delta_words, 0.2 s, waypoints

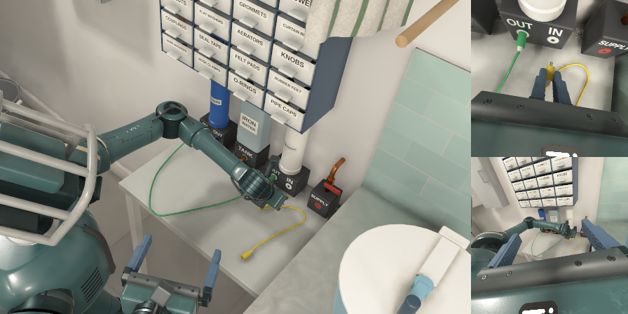R -42 695 445, 24 7 97, 97 -4 -24, 110. L 193 1099 897, 40 80 45, 74 1 -67, 13. Base. Camera 1149, 5 72 69, 100 -7 0

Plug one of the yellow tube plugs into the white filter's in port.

R right 0 L right 12 down 4 away 17 ccw 2 close 13 B500500500
